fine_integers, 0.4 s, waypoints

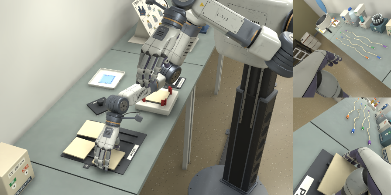R 621 -243 19, 4 2 -100, 95 32 4, 96, tips 15 -12 123, 21 103 125, 4 101 126, -13 101 121, -27 95 107. L 624 -14 517, 0 0 -100, -100 0 0, 96, tips 15 12 123, 21 -106 124, 4 -106 125, -13 -107 122, -28 -104 102. Base. Camera 1282 550 1051, -60 -54 -58, -66 75 -2
62111,-24343,1887,18148,25374,532,9600,1501,-1214,12299,2138,10256,12525,358,10087,12551,-1301,10077,12115,-2728,9469,10713,62397,-1432,51730,-22219,22210,-13,9600,1510,1198,12309,2107,-10567,12423,400,-10622,12529,-1252,-10688,12155,-2813,-10439,10221,0,0,0

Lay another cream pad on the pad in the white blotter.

62121,-24336,2620,18120,25452,385,8377,1502,-15,12584,2129,9629,12690,359,9894,12567,-1285,9833,12117,-2751,9638,10637,62465,-1423,51640,-22222,22213,-13,9600,1510,1198,12309,2107,-10567,12423,400,-10622,12529,-1252,-10688,12155,-2813,-10439,10221,-24,-17,3
